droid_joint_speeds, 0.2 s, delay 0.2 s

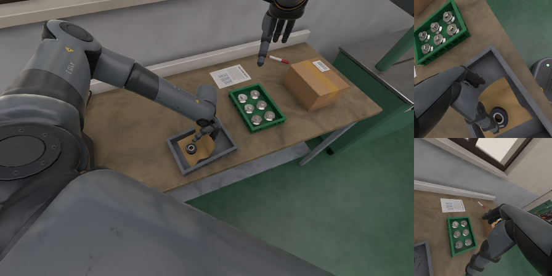R joints 93 36 -63 84 -117 87 -115, 583 65 1265, 0 0 -100, 100 0 0, 96, tips 17 -13 122, 29 106 123, 6 107 125, -18 107 121. L joints 69 60 -104 108 67 -50 38, 462 196 894, -45 31 -84, -71 46 54, 89, tips 17 7 124, 28 -98 126, 6 -100 125, -17 -100 121. Torso joints 806. Camera 112 28 1545, 47 21 -86, 41 -91 0

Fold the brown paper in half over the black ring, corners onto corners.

[0.01, 0.00, 0.00, 0.01, 0.00, 0.01, 0.01, 0.00, 0.000, 0.000, 0.000, 0.000, 0.000, 0.000, 0.000, 0.000, 0.000, 0.000, 0.000, 0.000, -0.03, 0.13, -0.02, 0.14, -0.09, 0.01, 0.09, 0.07, 0.000, 0.000, 0.000, 0.000, 0.000, 0.000, 0.000, 0.000, 0.000, 0.000, 0.000, 0.000, 0.000]
